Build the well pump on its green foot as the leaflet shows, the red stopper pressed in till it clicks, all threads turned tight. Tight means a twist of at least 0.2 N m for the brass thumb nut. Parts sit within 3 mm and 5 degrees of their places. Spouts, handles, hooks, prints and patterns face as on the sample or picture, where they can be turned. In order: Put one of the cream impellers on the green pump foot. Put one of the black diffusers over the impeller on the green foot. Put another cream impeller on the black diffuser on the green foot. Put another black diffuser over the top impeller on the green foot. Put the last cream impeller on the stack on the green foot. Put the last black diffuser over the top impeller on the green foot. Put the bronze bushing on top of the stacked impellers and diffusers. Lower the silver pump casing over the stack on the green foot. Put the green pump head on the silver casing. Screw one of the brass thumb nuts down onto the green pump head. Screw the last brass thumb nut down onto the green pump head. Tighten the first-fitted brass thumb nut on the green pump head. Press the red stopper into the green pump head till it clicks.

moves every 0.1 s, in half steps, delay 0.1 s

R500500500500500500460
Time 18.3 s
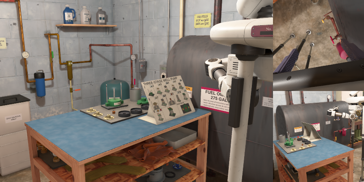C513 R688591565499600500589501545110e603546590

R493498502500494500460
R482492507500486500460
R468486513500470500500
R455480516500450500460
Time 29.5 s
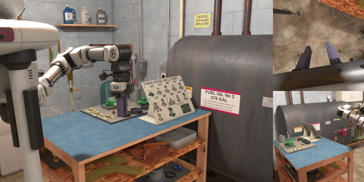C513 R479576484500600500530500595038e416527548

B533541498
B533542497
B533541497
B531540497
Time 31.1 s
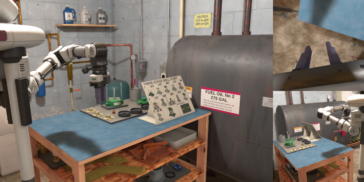C513 R454576528500600500532500595038e392527593

B503514498
B504516497
B505519496
B506522496
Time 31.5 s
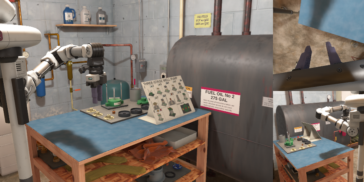C513 R449576531500600500533500595038e388527596

B506525496
B506527495
B507529495
B508531495
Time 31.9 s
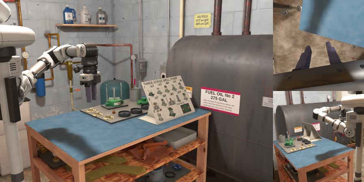C513 R441576536500600500534500594038e380527603

B508534494
B508536493
B509538493
B510539493
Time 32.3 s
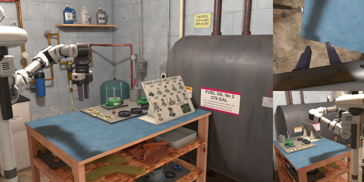C513 R430576544500600500536500593038e371527611

B510540493
B510542493
B510543493
B510544492
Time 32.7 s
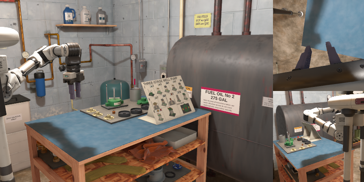C513 R417576553500600500538500593038e359527622

B511545492
B511546492
B511546492
B511546492
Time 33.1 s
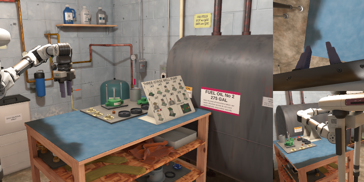C513 R403576563500600500540500592038e347527633

B511546492
B511546491
B511546491
B511545492
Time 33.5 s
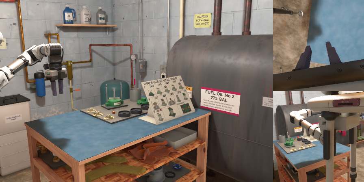C513 R388576575500600500543500591038e335527645

B511544493
B511543492
B510543492
B510542493
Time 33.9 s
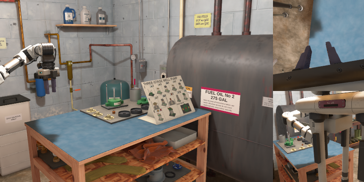C513 R377576585500600500544500590038e324527657

B510540493
B509538493
B509536493
B508534494
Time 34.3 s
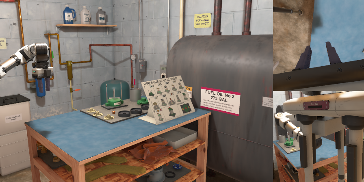C513 R366576594500600500546500589038e315527668

B508532495
B507530495
B507528495
B506526495
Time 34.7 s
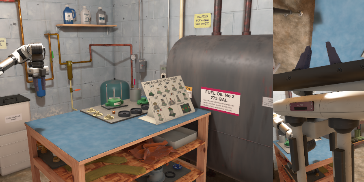C513 R358576602500600500548500588038e307527677

B505523496
B505520496
B504518497
B503515498
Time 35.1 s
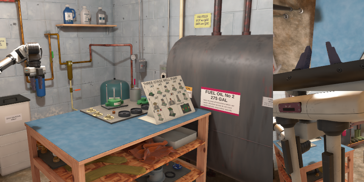C513 R352576607500600500549500587038e302527682

B503512498
B502509498
B501506499
hold
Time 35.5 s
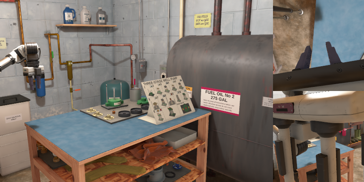C513 R349576610500600500549500587038e300527685

B501501499
B502503497
B504506493
B505510490
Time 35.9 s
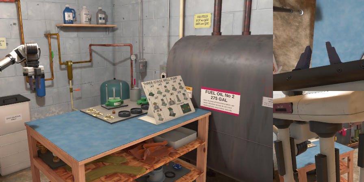C513 R349576610500600500550500587038e301527686

B507513487
B509515484
B511518481
B512521478
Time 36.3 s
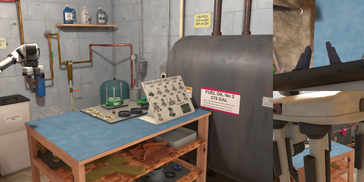C513 R348576611500600500554500584038e303527689

B513523475
B515526473
B517528470
B518531467
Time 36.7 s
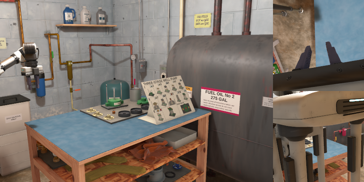C513 R345576612500600500561500579038e307527693

B520533465
B521535463
B522536461
B523538459
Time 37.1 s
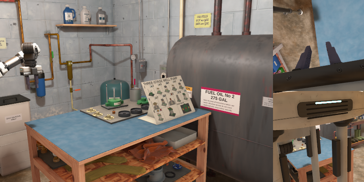C513 R343576614500600500569500573038e314527699

B524540458
B525541456
B526542455
B527543453
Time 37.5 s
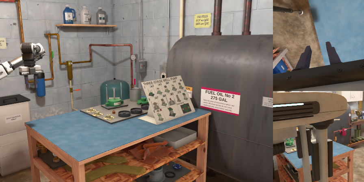C513 R340576618500600500579500562038e323527705

B527544453
B527544452
B527545452
B528545451
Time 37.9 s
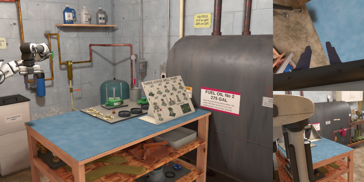C513 R338576621500600500587500550038e334527710

B528545451
B528545452
B527545453
B527544453
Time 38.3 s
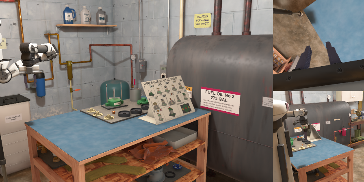C513 R337576625500600500593500537038e345527714

B526543454
B525542455
B525540456
B524539457
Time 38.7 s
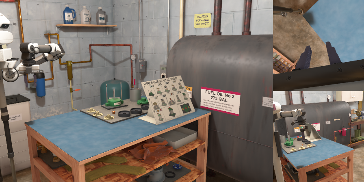C513 R335575628500600500597500526038e356527716

B523538459
B522536461
B521534464
B519532466
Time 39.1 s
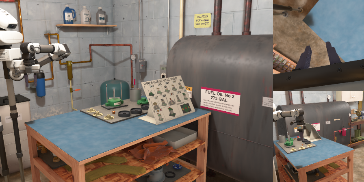C513 R335576632500600500599500514038e365527716

B518531468
B516528470
B515525473
B513523476
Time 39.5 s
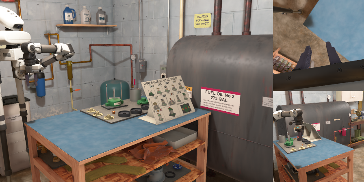C513 R335576635500600500600500504038e373527716

B512520478
B510518481
B509515485
B507512488
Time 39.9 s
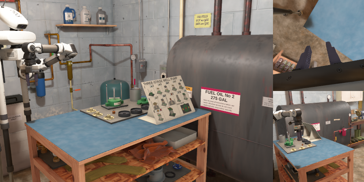C513 R335576636500600500600500499038e377527715

B505508491
B503505494
hold
B502503499
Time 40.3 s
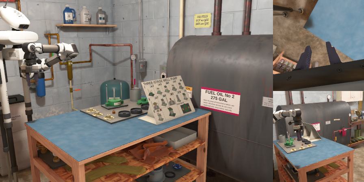C513 R335576636500600500600500497038e379527715

B505506499
B511511497
B516515497
B521520496
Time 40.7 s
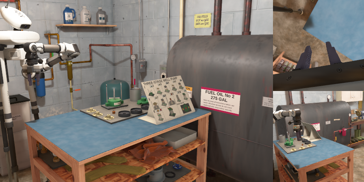C513 R340576640500600500600500497038e383527718

B525525495
B529529494
B533532493
B537535492
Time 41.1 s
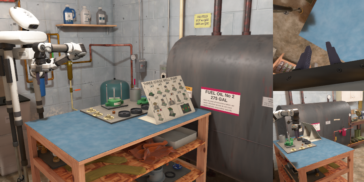C513 R351575648500600500600500495038e396527725

B539538492
B541540492
B543541491
B545543491
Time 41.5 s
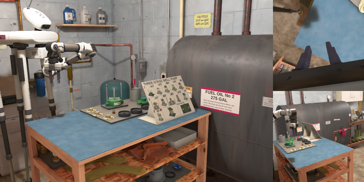C513 R368575660500600500600500493038e416527736

B545544491
B545544491
B545543490
B544542491
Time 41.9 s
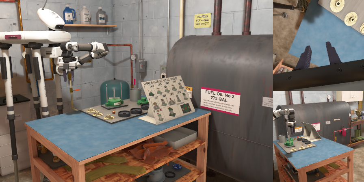C513 R388575673500600500599500490038e438527747

B542540491
B540538492
B537536492
B534533493
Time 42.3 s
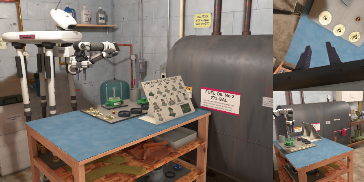C513 R406576683500600500599500487038e457527757

B531530494
B527526495
B522522495
B517517496
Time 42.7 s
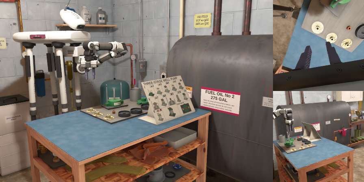C513 R419576691500600500599500485038e471527763

B513513497
B508508499
hold
hold
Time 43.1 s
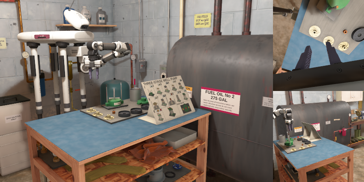C513 R422576693500600500599500485038e475527765

hold
R502512494500502500500
R505526486500504500500
R508542473500508500500
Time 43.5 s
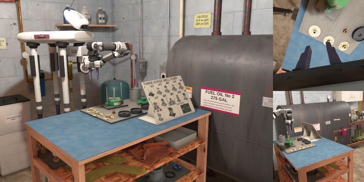C513 R423579691500600500599500483038e475528764

R509558462500514500500
R512574454500520500500
R513582450500526500500
R514584448500528500500
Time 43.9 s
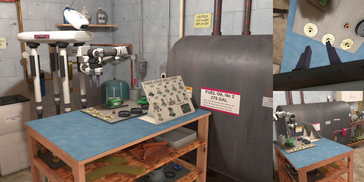C513 R425593682500600501595500470038e477536756

R514584448500530500500
R514586448498530499500
R513584450498528499500
R510576457500522500500
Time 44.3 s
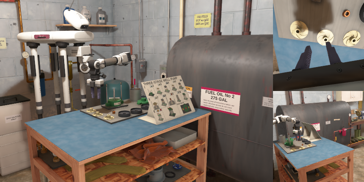C513 R428611671500600501587500450038e476547746

R508566466500516500500
R506550479498510499500
R503532490498506499500
R501514496
